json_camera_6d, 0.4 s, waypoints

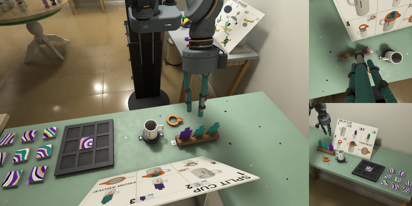R 146 21 512, 9 88 48, -76 37 -53, 37. Camera 1427, 0 -65 -76
{"arm": {"position": [0.146, 0.021, 0.512], "rotation": [0.639, 0.317, -0.701, -0.764, 0.366, -0.531], "gripper": 0.037}}

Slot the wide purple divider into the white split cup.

{"arm": {"position": [0.146, 0.061, 0.550], "rotation": [0.650, 0.310, -0.694, -0.756, 0.356, -0.549], "gripper": 0.037}}
